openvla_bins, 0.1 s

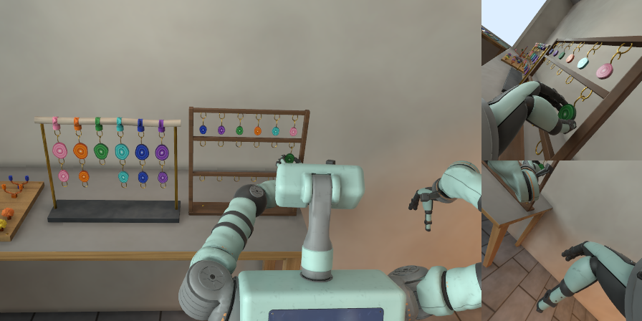R 492 154 1231, -6 88 46, -8 -47 88, 81, tips 13 -10 103, 18 89 104, 3 90 105. L 161 -5 1488, -7 -47 88, 99 11 13, 27, tips 12 -18 105, 18 -57 106, 3 -59 105. Base. Camera 1707, 6 -88 -47

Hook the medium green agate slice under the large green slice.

128 128 128 128 128 128 255 128 128 128 128 128 128 128 128 128 128 127 126 128 128 128 36 128 128 128 128 128 128 128 129 128 128 128 128
